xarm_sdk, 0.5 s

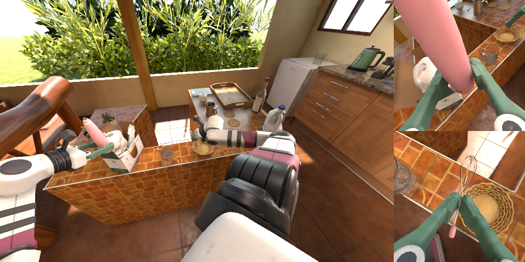R 390 -506 133, 58 -11 -81, -45 -87 -21, 1. L 569 -163 290, 15 -89 -42, -98 -17 0, 32. Camera 96 -71 660, 40 -63 -67, -84 -54 0
right.set_servo_cartesian([390.2, -505.8, 133.0, -165.7, -33.6, -35.2])
right.set_gripper_position(8)
left.set_servo_cartesian([569.2, -162.9, 289.8, 179.3, -64.9, -79.4])
left.set_gripper_position(271)

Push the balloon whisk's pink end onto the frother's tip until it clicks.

right.set_servo_cartesian([430.8, -425.2, 216.7, -152.0, -46.5, -29.0])
right.set_gripper_position(0)
left.set_servo_cartesian([569.1, -162.6, 290.0, 179.4, -65.0, -79.4])
left.set_gripper_position(0)
